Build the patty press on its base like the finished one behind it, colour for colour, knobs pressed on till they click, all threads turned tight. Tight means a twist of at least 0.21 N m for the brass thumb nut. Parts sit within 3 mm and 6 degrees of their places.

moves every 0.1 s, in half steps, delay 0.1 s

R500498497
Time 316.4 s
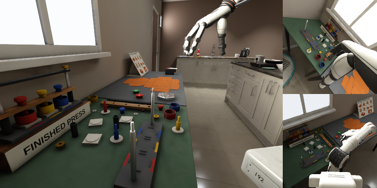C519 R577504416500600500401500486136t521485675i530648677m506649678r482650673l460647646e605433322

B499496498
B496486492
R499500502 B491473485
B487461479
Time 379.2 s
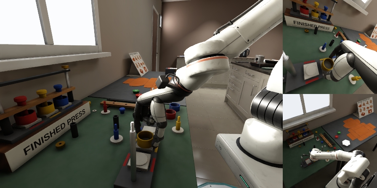C519 R503568347485598490442500581043t522522677i522611678m509562604r486557593l469557582e625461359

R488428525l501499501
R482414535502502496500
R479404545504502494500
R477402552504502494500
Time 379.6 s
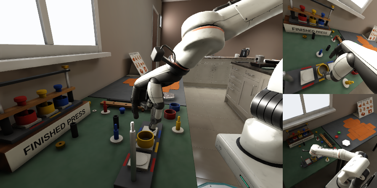C519 R501553352487599490442500582043t522522677i522611678m509561605r486557594l470556584e629461360

R483410557504504494500
R494424564505504492500
R511448573509504489500
R527466584511504487500
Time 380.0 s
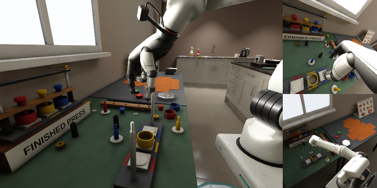C519 R498533365492599493444501583043t522522677i522611678m509561605r486557594l470555584e628461358

R542482592511506485500
R550494597511508483500
R552500601513508481500
R552504599513506481500
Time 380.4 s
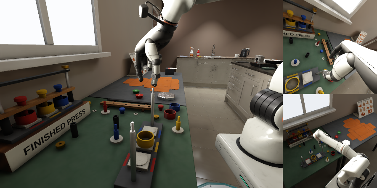C519 R507529385503600500448501585043t522522677i522611678m509561605r486557594l470555584e630461357

R554514595513506481500
R553528587513506481500
R557548573513506483500
R560564560511504485500
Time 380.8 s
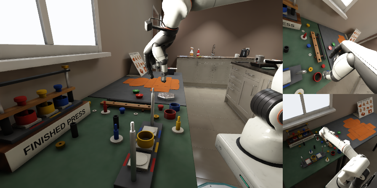C519 R518530404515599506451502587043t522522677i522611678m509561605r486557594l470555584e630461354

R563576548511504487500
R565586542509504489500
R564590538509504489500
R560584536509504489500
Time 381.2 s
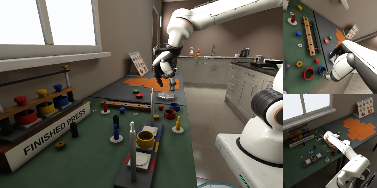C519 R533547418526596512454501589043t522522677i522611678m509561605r486557594l470555584e632462352

R550574531507502492500
R539560522506502494500
R525542512
R510526505
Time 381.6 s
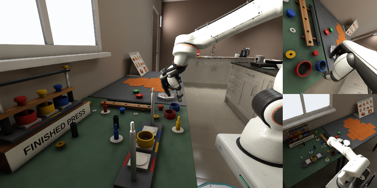C519 R544561424532593515456500590043t522522677i522611678m509561605r486557594l470555584e631461352

R504516502
R502510500502500500500
R500506500
hold
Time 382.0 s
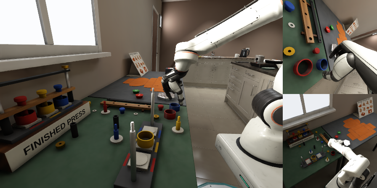C519 R546567426533593516457499590043t522522677i522611678m509561605r486557594l470555584e630461352

hold
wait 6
R502504500
R502510500
R500518500
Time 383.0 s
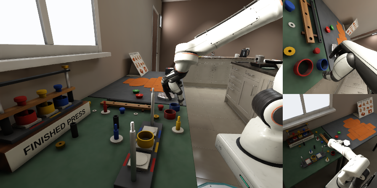C519 R546568426533593517457499590043t522522677i522611678m509561605r486557594l470555584e630461352

R500524500
R500526498
R502526498500500498500
R500518500
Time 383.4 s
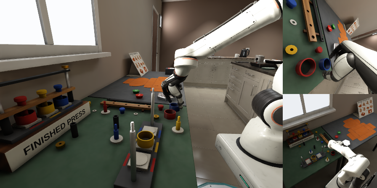C519 R546572425533593516457499590043t522522677i522611678m509561605r486557594l470555584e627461353

R500510500
R500504500
hold
hold
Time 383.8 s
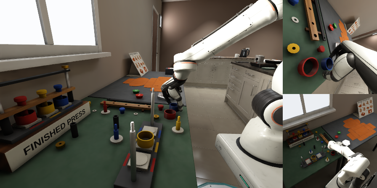C519 R546575425534593517457500590043t522522677i522611678m509561605r486557594l470555584e625461354

R502500500t500504500i500498500
Rt500506500i500496500
Ri500496500
Rt500505500i500496500
Rt500505500i500496500
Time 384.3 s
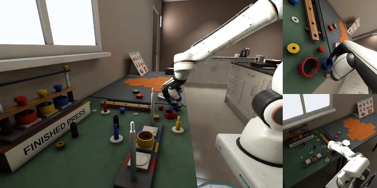C519 R546575425534593517457500590035t522528677i522606678m509561605r486557594l470555584e625461354

Ri500496500
Rt500501500i499500500
Rt500504499i500497499m500500499r500500499l500500499
Rt501508499i501493499m500500496r500500496l501500496
Rt500509498i501490499m500500495
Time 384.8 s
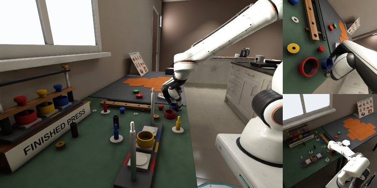C519 R546575425534593517457500590033t522529677i521606678m509561605r486557594l470555584e625461354

Ri501491499m500500495r500500496l501501496
Rt500509499i501490499m500500495r500500496l501501496
Rm500500496r500501496
Rm500500496r500501496l500501497
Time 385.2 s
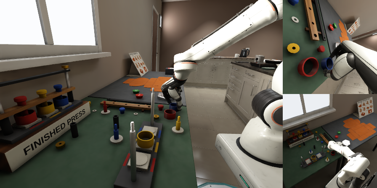C519 R546576425534593517457500590031t521530676i521604678m509562598r486557588l470557578e625461354

Rm500500496r500501496l500501497
hold
R500494500t501510498m500500496r500501496l500501497
R500486500
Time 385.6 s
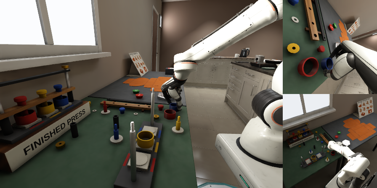C519 R546575425534593517457500590031t521530677i522604678m509562593r486558583l470558575e625461354

R498470496m500501497r500501497l500501498
R493452490m500502498r499502498l500501499
R487428483
R480412475
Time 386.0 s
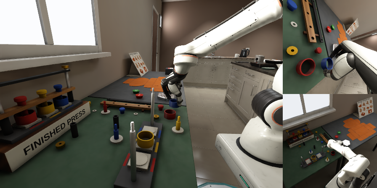C519 R545567424534593517457499590032t522531676i522604678m509563590r486559580l469559572e629461353

R476398467
R474392462
R471388460
R469392460
